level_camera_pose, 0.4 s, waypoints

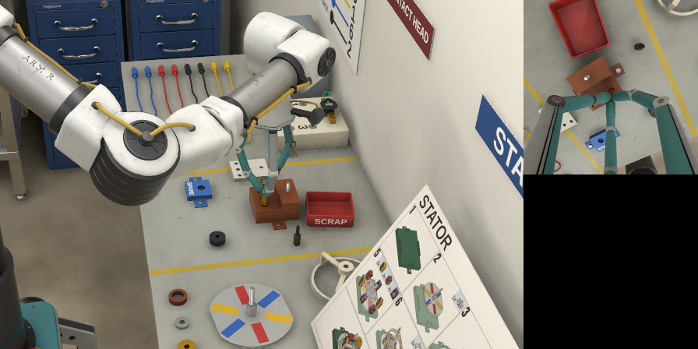R 42 949 1215, 0 100 0, -76 0 -65, 2, tips 0 -6 199, 7 4 200, -7 4 200. Base. Camera 1018, 2 60 80, 100 -4 0
R510737554500600500424500435002t500500500i500500500m500500500 B500500500

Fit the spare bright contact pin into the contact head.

R510739554500600500424500435000t500504499i492497497m507496497
